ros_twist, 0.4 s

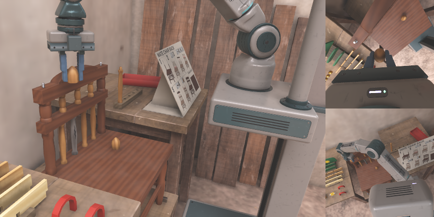R 536 373 1039, 0 1 -100, -68 -73 -1, 30. Base. Camera 109 996 1255, 24 -90 -38, -96 -29 8

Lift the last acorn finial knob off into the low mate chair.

twist: {linear: {x: -0.076, y: -0.044, z: -0.077}, angular: {x: 0.01, y: 0.00, z: -1.92}}
gripper: {position: 0.020}
cmd_vel: {linear: {x: 0.000, y: 0.000}, angular: {z: 0.000}}
